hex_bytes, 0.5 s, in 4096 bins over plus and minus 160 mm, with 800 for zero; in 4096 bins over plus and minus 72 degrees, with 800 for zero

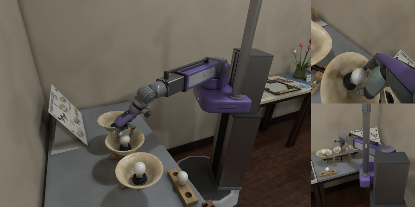R -141 539 728, 0 100 1, -96 0 -28, 19, tips 11 19 122, 15 73 123, 7 33 70, -8 29 64, -17 31 56. Base. Camera 726, 1 44 90, 100 -1 0

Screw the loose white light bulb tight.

7FD8017E7800800800C4C7737238297F38B6819800800800803801813800800800800800800
